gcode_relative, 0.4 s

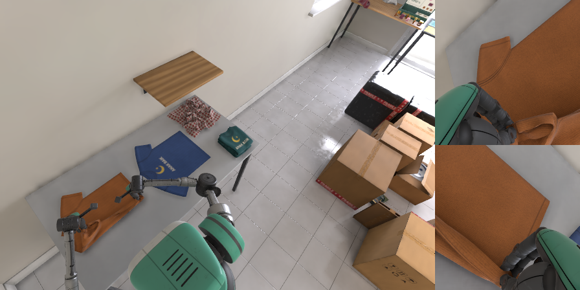R 552 -101 41, -30 0 -95, 95 1 -30, 0, tips 13 45 121, 19 57 125, 4 56 125, -12 50 121, -27 52 109. L 587 156 76, -25 0 -97, -97 -1 25, 0, tips 16 -47 121, 16 -58 126, 4 -54 124, -12 -50 122, -27 -52 109. Base. Camera 10 48 1225, 33 -50 -80, -73 -67 11

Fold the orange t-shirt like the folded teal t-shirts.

T1 G91 G1 X9.6 Y0.2 Z-8.7 A0.1 B4.0 C0.0 S0.0
T2 G91 G1 X23.6 Y1.0 Z-29.2 A0.3 B3.2 C-0.1 S0.0
